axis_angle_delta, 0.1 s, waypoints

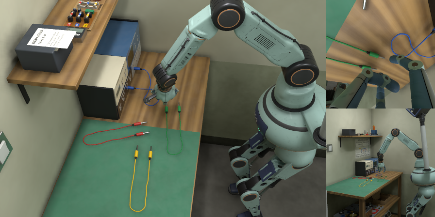R 457 -136 66, -2 -33 -94, -6 -94 33, 46, tips 0 29 102, 28 16 147, -28 16 146. Base. Camera 537 906 1211, -4 -66 -75, -100 9 -2

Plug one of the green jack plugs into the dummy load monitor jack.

position: -0.4 0.7 -0.2; rotation: -0.18 -0.03 -0.98 2.7; gripper: 4.7; thumb: 0.0 0.0 0.0; index: 0.0 0.0 0.0; middle: 0.0 0.0 0.0
base: 0.0 0.0 0.0
